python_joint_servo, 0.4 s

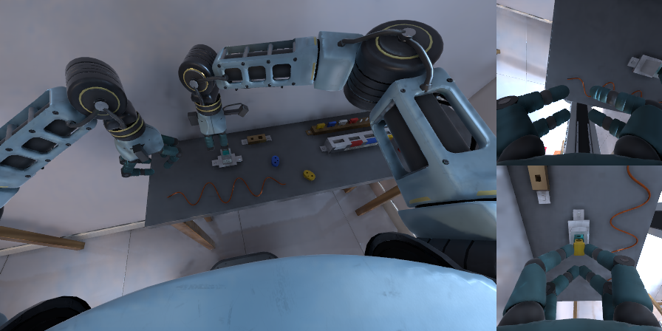R joints 102 10 -102 85 -77 81 71, 461 20 949, 0 0 -100, -100 -3 0, 10, tips 19 -13 130, 19 13 131, -19 5 130, -19 -5 130. L joints 66 49 -57 123 -96 110 -4, 392 171 974, 0 0 -100, 29 -96 0, 23, tips 19 20 109, 19 -20 109, -19 -20 109, -19 20 109. Torso joints 672. Base. Head -10 58. Camera 122 -11 1358, 52 -9 -85, -17 -98 0
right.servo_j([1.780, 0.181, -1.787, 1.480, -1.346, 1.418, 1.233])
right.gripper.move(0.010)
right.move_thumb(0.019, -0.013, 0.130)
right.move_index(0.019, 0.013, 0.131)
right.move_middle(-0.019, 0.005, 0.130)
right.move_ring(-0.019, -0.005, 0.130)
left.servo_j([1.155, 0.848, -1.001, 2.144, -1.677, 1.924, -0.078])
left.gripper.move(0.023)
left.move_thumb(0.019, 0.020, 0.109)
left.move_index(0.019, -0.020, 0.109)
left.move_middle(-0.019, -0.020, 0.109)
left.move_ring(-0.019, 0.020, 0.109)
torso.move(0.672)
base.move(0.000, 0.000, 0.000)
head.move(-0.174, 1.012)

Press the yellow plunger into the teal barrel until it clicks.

right.servo_j([1.761, 0.178, -1.802, 1.480, -1.362, 1.397, 1.236])
right.gripper.move(0.000)
right.move_thumb(0.019, -0.001, 0.125)
right.move_index(0.019, -0.006, 0.122)
right.move_middle(-0.019, -0.011, 0.120)
right.move_ring(-0.019, 0.011, 0.120)
head.move(-0.171, 1.011)
